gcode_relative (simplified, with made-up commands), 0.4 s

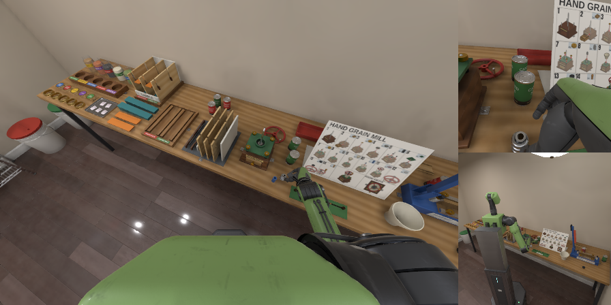R 431 -308 86, 32 28 -91, 66 -75 0, 29, tips 15 16 125, 15 77 126, 6 44 74, -10 40 66. Base. Head 0 58. Camera 119 0 803, 53 0 -85, 0 -100 0

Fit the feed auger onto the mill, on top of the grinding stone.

G91 G1 X12.5 Y9.6 Z-27.4 A-0.1 B-0.1 C1.8 S29.1
